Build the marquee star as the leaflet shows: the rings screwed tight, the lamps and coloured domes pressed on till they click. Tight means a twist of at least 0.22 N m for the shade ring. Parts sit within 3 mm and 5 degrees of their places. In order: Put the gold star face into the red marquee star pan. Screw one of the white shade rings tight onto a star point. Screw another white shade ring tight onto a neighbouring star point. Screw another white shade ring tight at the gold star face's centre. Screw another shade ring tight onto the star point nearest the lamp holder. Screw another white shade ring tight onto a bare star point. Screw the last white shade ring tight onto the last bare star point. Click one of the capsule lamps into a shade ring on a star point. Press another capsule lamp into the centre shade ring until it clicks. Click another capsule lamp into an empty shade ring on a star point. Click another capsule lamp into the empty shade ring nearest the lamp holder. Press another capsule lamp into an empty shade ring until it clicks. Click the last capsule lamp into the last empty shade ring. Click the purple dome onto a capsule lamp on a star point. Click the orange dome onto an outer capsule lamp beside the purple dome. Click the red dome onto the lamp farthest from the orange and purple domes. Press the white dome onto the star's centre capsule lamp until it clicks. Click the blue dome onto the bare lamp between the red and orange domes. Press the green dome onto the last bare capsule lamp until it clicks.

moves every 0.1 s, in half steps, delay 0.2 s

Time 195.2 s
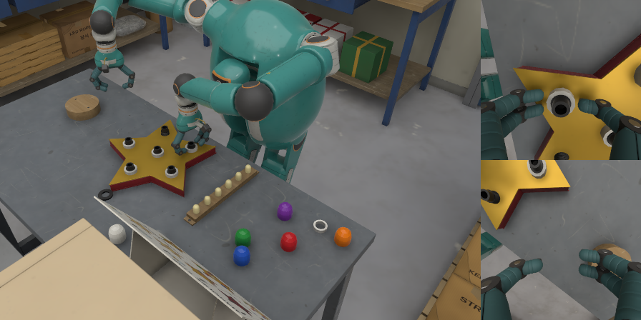C542 R398702569500600500401500490048t500467629i512532631m488532631e396647643 L463729523500600500437500422045t500532629i512469630m488469631e510648468

L500500500498388500500t500494500i500505500m500505500e498500500
L498500500498394500500t500494500
L498500500500430500500i500505500m500505500
L500500500500472500500t500502500i500505500m500505500
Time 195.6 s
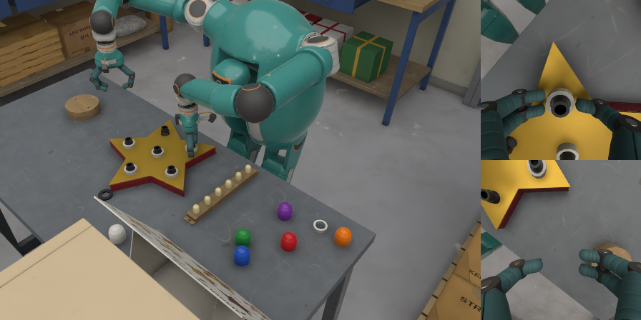C542 R398702569500600500401500490048t500467629i512532631m488532631e396647643 L463730523500600500514500401038t500528629i512472630m488472631e510650468

Li500505500m500505500
Lt500502500i500500501m500501500
L500500500500506500500t500494498i500504498m500504498
L500500498500542500500t500486494i500509495m500509495
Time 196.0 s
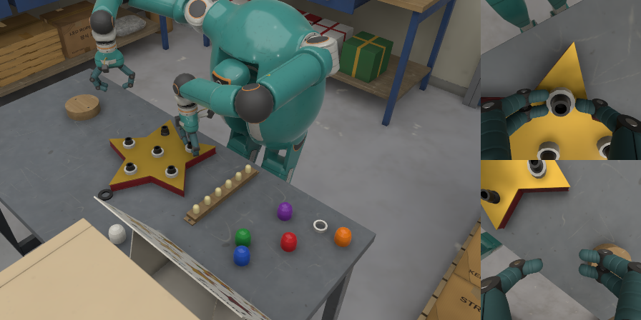C542 R398702569500600500401500490048t500467629i512532631m488532631e396647643 L463730523500600500535500406035t500528629i512477631m488476631e510650468

L502500498502586500500t500481491i500514493m500514493
L502500498502608500500t500484492m500515493e502492500
L502500500500612500500t500482492i500516493m500517493
L502500500500612500500
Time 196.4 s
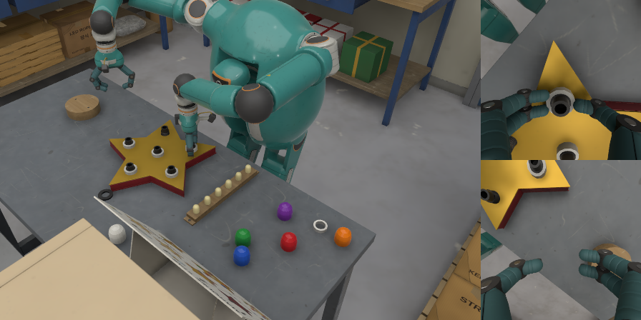C542 R398702569500600500401500490048t500467629i512532631m488532631e396647643 L463730523500600500494500400031t500525629i512477630m488476630e510650468

L502500498502614498500m500517492
L502502498502612498500
L502502498500612498500e500494502
L502502498500612498500
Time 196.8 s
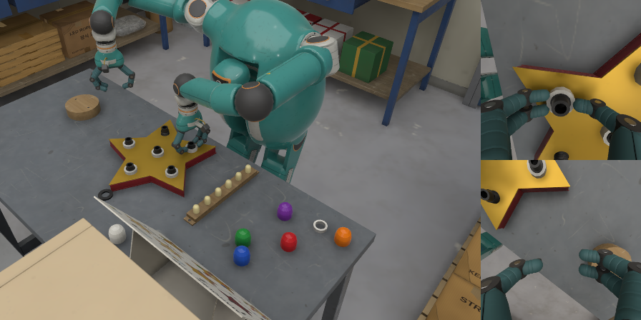C542 R398702569500600500401500490048t500467629i512532631m488532631e396647643 L463730523500600500422500437031t500525629i512477631m488477631e510649468

L502502498502614498500
L502502498502614498500
L502502498502612498500e498494500
L502502498500612498500
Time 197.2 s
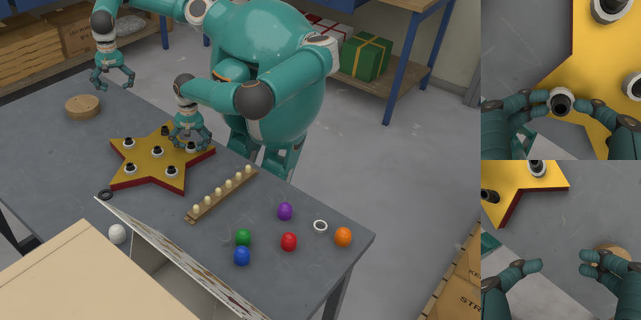C542 R398702569500600500401500490048t500467629i512532631m488532631e396647643 L463730523500600500401500516031t500525629i512477631m488477631e510648469

L502502498500612498500
L503502496500612498500
L501502496500614498500
L500502498500614500500
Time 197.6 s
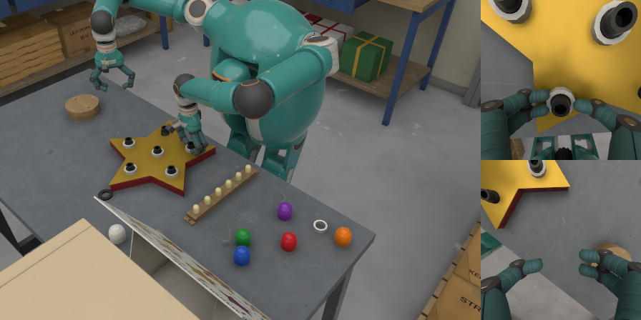C542 R398702569500600500401500490048t500467629i512532631m488532631e396647643 L463730523500600500445500583031t500525629i512477631m488477631e509647469

L500502498500612500500e500494502
L500502498500612498500
L500502498500610498500
L500502498500596500500
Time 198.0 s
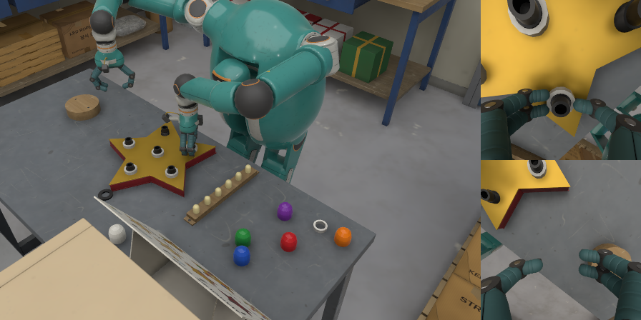C542 R398702569500600500401500490048t500467629i512532631m488532631e396647643 L463730523500600500525500597031t500525629i512477631m488477631e509647469

L500502498500580500500
L500502498500558500500
L500500498500540500500
L500500498500532500500e498494502
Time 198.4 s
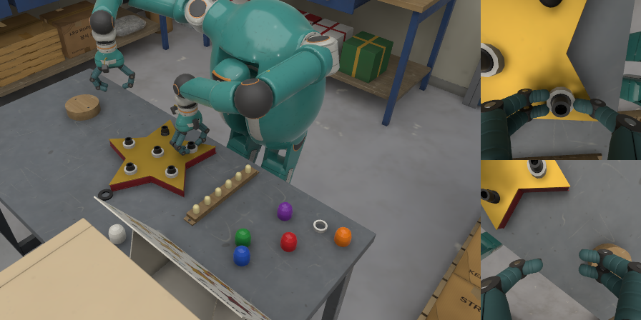C542 R398702569500600500401500490048t500467629i512532631m488532631e396647643 L463730523500600500579500561031t500525629i512477631m488477631e509647469

L500500498500532500500
L500500498500530500500
L500500498500530500500
L500500498500530500500
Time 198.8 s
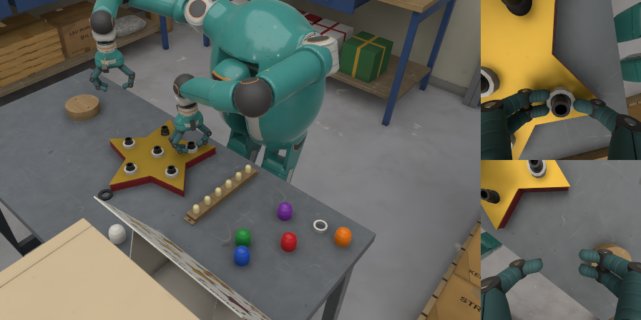C542 R398702569500600500401500490048t500467629i512532631m488532631e396647643 L463730523500600500592500539031t500525629i512477631m488477631e509646469

L500500498500530500500
L500500498500530500500
L500500498500530500500
L500500498500532500500
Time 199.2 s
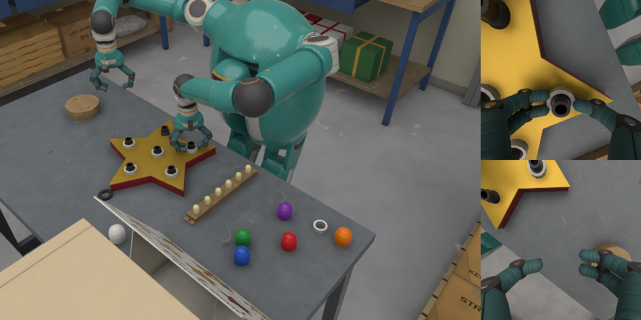C542 R398702569500600500401500490048t500467629i512532631m488532631e396647643 L463730523500600500598500518031t500525629i512477631m488477631e509646469

L500500500500496500500
hold
hold
hold
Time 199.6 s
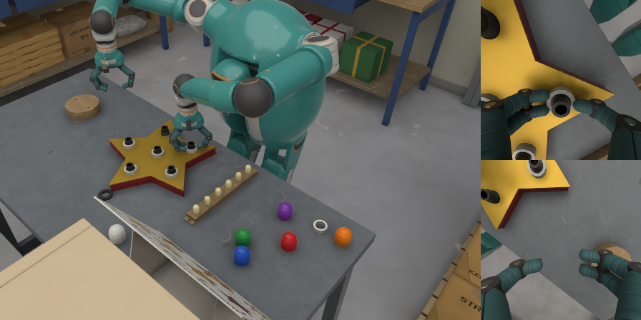C542 R398702569500600500401500490048t500467629i512532631m488532631e396647643 L463730523500600500599500510031t500525630i512477631m488477631e509647469

hold
L500500498500508500500
L500502498500516500500
L500502498500522502500
L500502498500522502500
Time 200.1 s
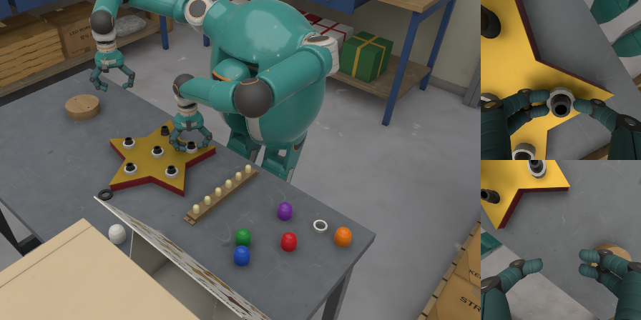C542 R398702569500600500401500490048t500467629i512532631m488532631e396647643 L463730523500600500600500506031t500525630i512477631m488477631e509647469

L500502498500514500500
hold
L500500500500504500500
hold
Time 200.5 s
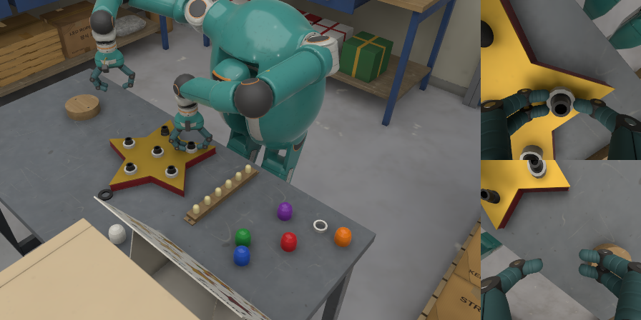C542 R398702569500600500401500490048t500467629i512532631m488532631e396647643 L463730523500600500600500496031t500525630i512477631m488477631e509647469

R497498504 Lt500486493i500512495m500513493
R489496523 Lt500495498i500504499m500505498
R478492547 Lt500501500i500499500m500499500
R464492576 Lt500502500i500498500m500498500
R456494589 L500496500t500504500i500496500m500496500
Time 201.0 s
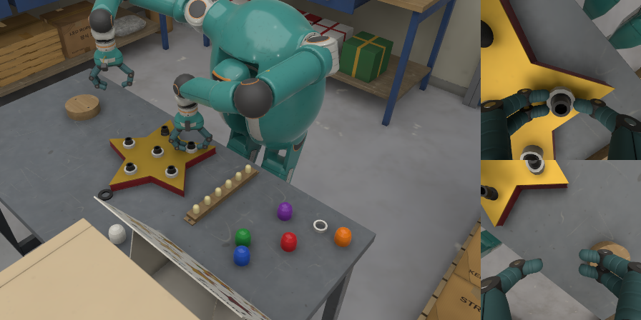C542 R396702572500600500401500490048t500467629i512532631m488532631e397646645 L463730523500600500600500496031t500526630i512477631m488477631e509647469

R462500576 L500476500t500505500i500496500m500495500
R475508549 L500452500t500507501i500493500m500492500
R489510523 L500432498t500505500
R495504507 L507422495500494500500t500502500
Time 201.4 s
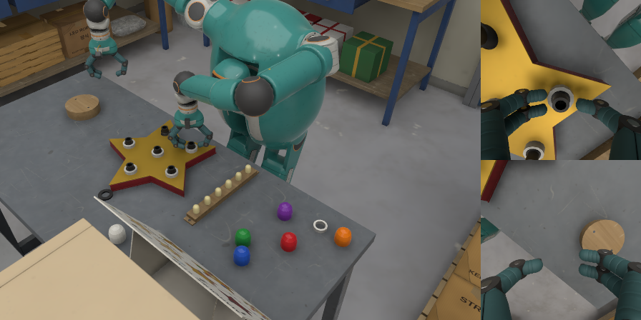C542 R389701588500600500401500490048t500467629i512532631m488532631e409630657 L463726523500600500600500495040t500530630i512473631m488473631e509645469

L529426478500470500500m500499499e543446481
R500500500 L556442457500444500500e571450469
L579468438500420500500e596466458
L592488427500406500500e613478454
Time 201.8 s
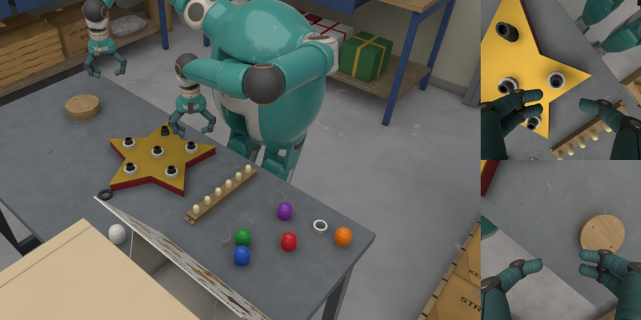C542 R387702590500600500401500490048t500467629i512532631m488532631e411627658 L467711519499600500600501510048t500533630i512468631m488468631e515635467

L597500424500400498500e622486460
L597502424500400498500e629490471
L596500426500400500500e638490482
L598502426500400498500e638496494
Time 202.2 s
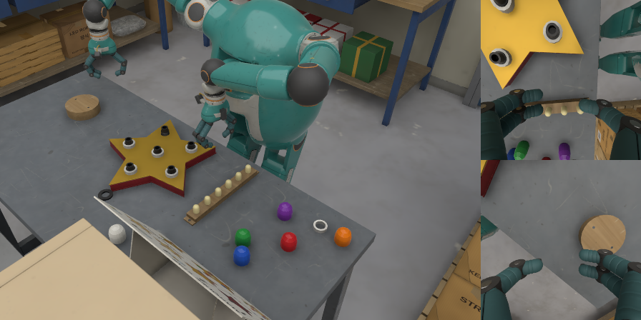C542 R388702590500600500401500490048t500467629i512532631m488532631e411628658 L487708504499600500570501571048t500533630i512468631m488468630e538630457

L597500424500400498500e642500507
L597498424498400498500e643500521
L596502426498402498500e639502532
L596500426500402498500e629500547
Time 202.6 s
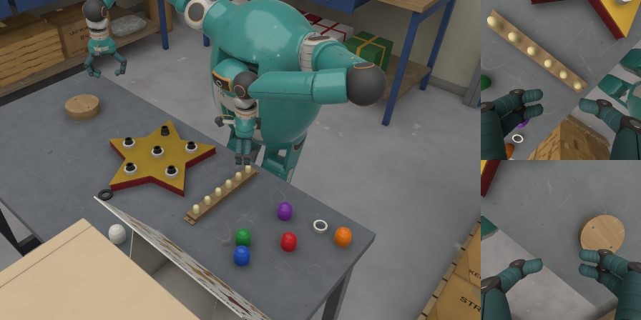C542 R387702590500600500401500490048t500467629i512532631m488532631e411627658 L507708487499600500503500600048t500533630i512468631m488468630e569629456

L597500424500400500500
L597500424498400500500
L596502426498402498500
R500500500 L597500424500402498500
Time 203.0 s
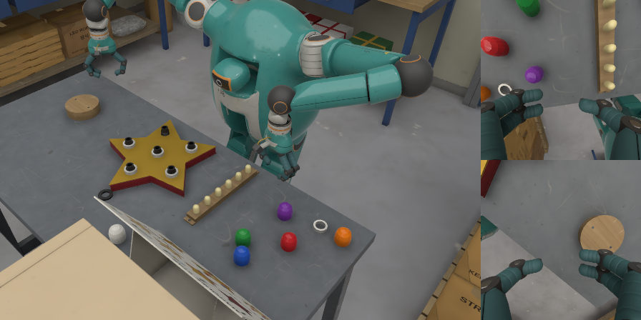C542 R388702590500600500401500490048t500467629i512532631m488532631e411628659 L528708471499600500435499576048t500533630i512468631m488468630e598629466

L597500424500402498500
L592506427498404498500
L572538445498424498500
L547572462500450498500
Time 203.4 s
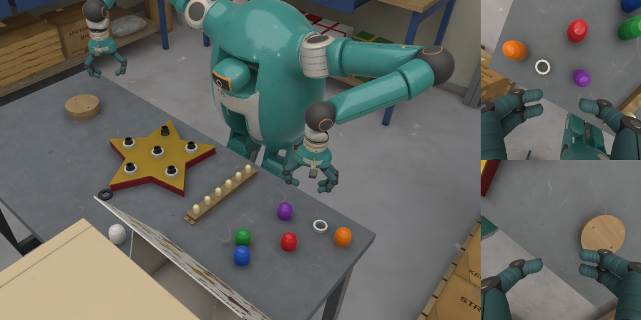C542 R388702590500600500401500490048t500467629i512532631m488532631e411628659 L549709454499600500401499512048t500533630i512468631m488468630e616630479

L523576481500476498500
L507558493498492500500
L502530500
hold
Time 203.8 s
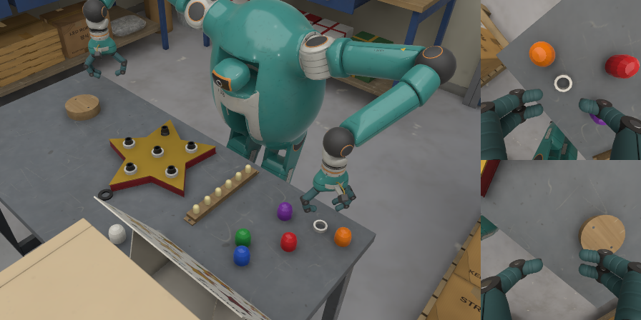C542 R388702590500600500401500490048t500467629i512532631m488532631e411628659 L558722447500600501402500479048t500533630i512468631m488468630e617631481

L500500500
hold
hold
hold
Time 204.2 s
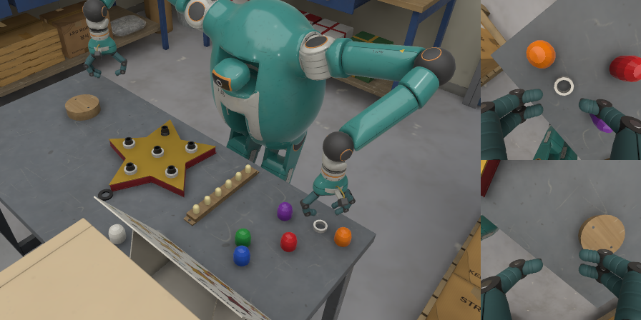C542 R388702590500600500401500490048t500467629i512532631m488532631e411628659 L558724447500600500402500479048t500533630i512468631m488468630e617631480

hold
L494520497
L491540495
L493548495
L496546497
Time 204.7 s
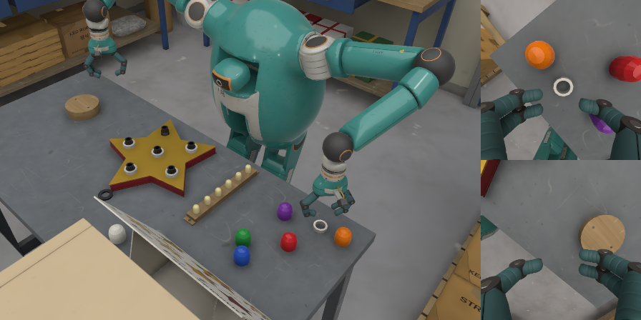C542 R388702590500600500401500490048t500467629i512532631m488532631e411628659 L558726447500600500402500479048t500533630i512468631m488468630e616632479

L500540500
L502532500t500497500i500504499m500504500
L500520500t500496500m500505500
L500510500i500504500
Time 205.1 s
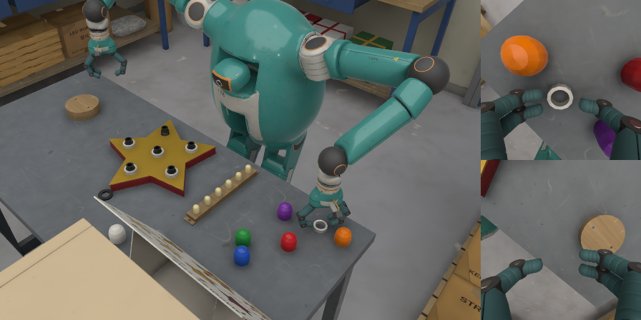C542 R388702590500600500401500490048t500467629i512532631m488532631e411628659 L557735446500600500402500479048t500533630i512468631m488468630e612634474

Lt500494500i500505500m500505500
L500500500t500495500i500505500m500505500
Li500505500m500505500
Lt500502500i500505500m500502500
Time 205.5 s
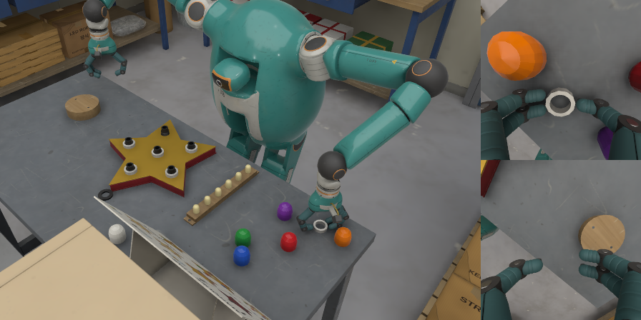C542 R388702590500600500401500490048t500467629i512532631m488532631e411628659 L557738446500600500402500479039t500529630i512472631m488473630e611635473

Lt500500499i500501500
Lt500496497i500503498m500504498
L500496500t500493497i500503498m500505498
L498472500498500498500t500495498m500504498
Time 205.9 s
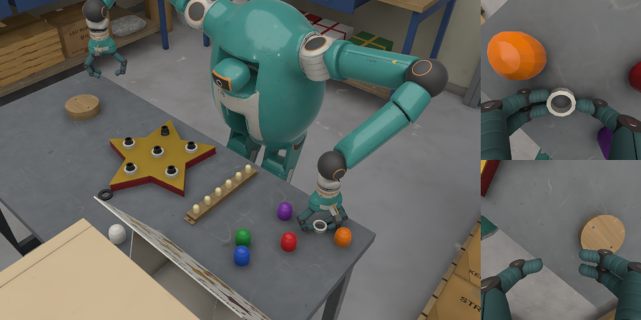C542 R388702590500600500401500490048t500467629i512532631m488532631e411628659 L557738446500600500402500479034t500528630i512476631m488476631e611635473

L494446503498498498500t500495498
L480422517500492500500i500504498m500504498
L461414533500484500500t500493498i500506498m500506498
L437434552500472500500t500493498i500507498m500507498
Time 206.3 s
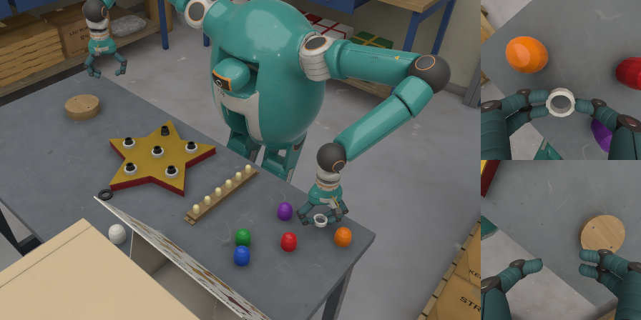C542 R388702590500600500401500490048t500467629i512532631m488532631e411628659 L556730447500600499402500478032t500526629i512476630m488477630e613633475

L419466566500464498500t500492498m500508498
L408488575500462498500t500491497i500508497m500508497
L406498574500460500500
L407500577500458502500t500490497i500509497m500509497e413508442
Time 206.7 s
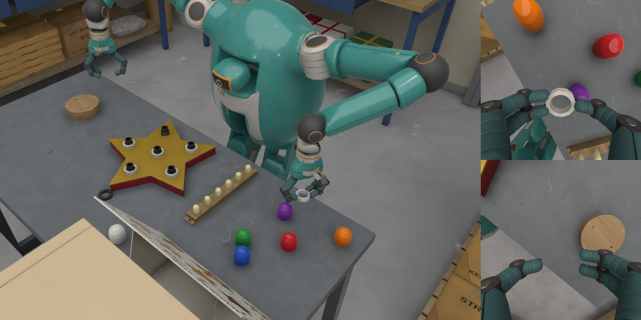C542 R388702590500600500401500490048t500467629i512532631m488532631e411628659 L541718459501600499409500458032t500526629i512477631m488477630e611632474

L407500577500458502500e403508443
L407500577500458500500e384506446
R500502500500500500500 L408504575502458500500
L406498574500458502500
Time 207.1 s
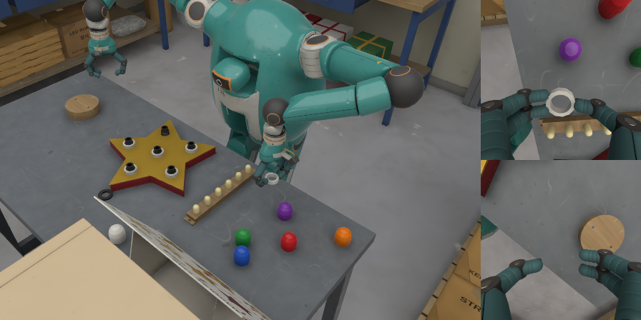C542 R388702590500600500401500490048t500467629i512532631m488532631e411628659 L521718476500600499426500433031t500525629i512477631m488477631e593634462

L407500577500458500500
L408500575500460500500
L406500574500460502500e362508504
L408500575500458502500e364506519
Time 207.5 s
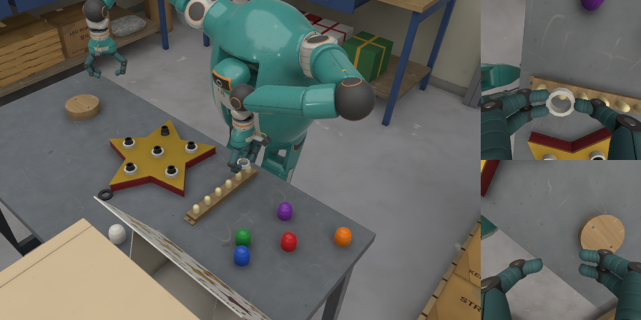C542 R388702590500600500401500490048t500467629i512532631m488532631e411628659 L501718492501600499450500414031t500525630i512477631m488477631e564637453

L407500577500458502500e369508529
L407500577500458502500e378510538
L407500577500460502500e385510547
L407500577500460502500e392510556
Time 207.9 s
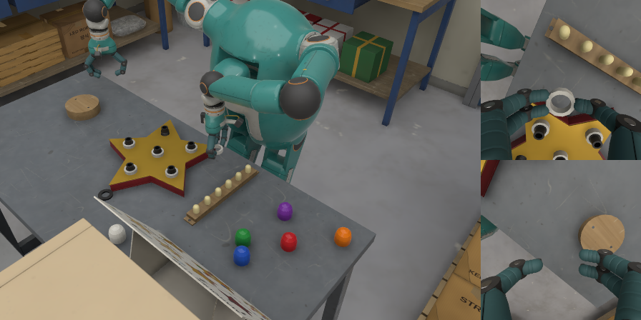C542 R388702590500600500401500490048t500467629i512532631m488532631e411628659 L481719509501600499478499403031t500525630i512477631m488477631e535639457

L407500577500460502500e399510563
L408500575500460502500e408508571
L407500577500460502500
L407502577500460502500
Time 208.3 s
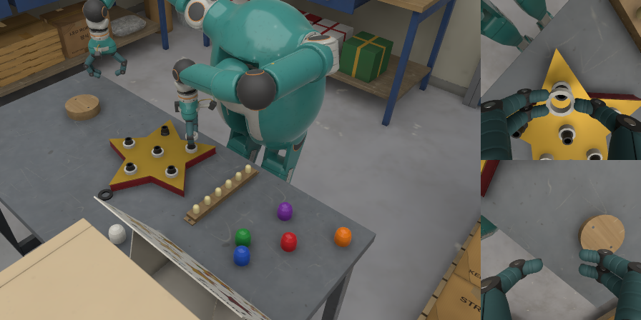C542 R388702590500600500401500490048t500467629i512532631m488532631e411628659 L461719525501600499508499400031t500525630i512477631m488477631e511641469

L414508571500462502500
L435516552500470502500
L460522531502482502500
L482516514502492502500
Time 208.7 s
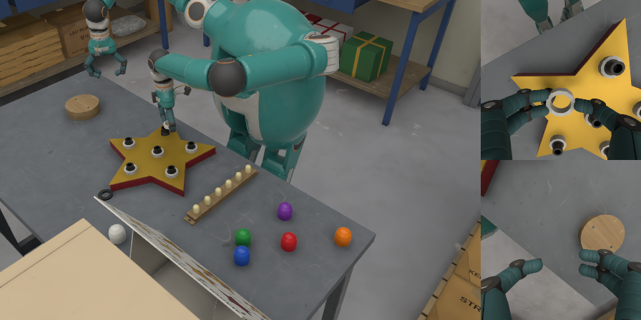C542 R388702590500600500401500490048t500467629i512532631m488532631e411628659 L443720541501600499536499407031t500525630i512477631m488477631e493643486

hold
hold
hold
hold
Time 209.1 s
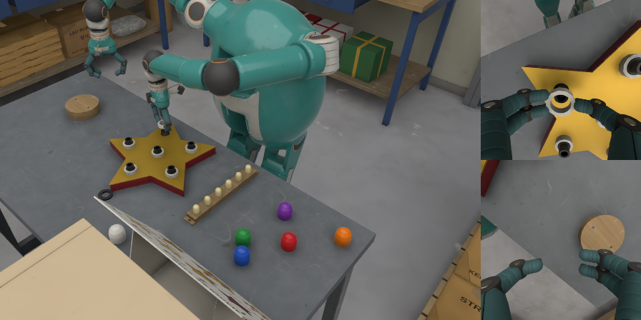C542 R388702590500600500401500490048t500467629i512532631m488532631e411628659 L439722544501600500541500409031t500525630i512477631m488477631e489646492

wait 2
L500514500
L500528500
L502534500
L502530500500508500500i500510495m500509496
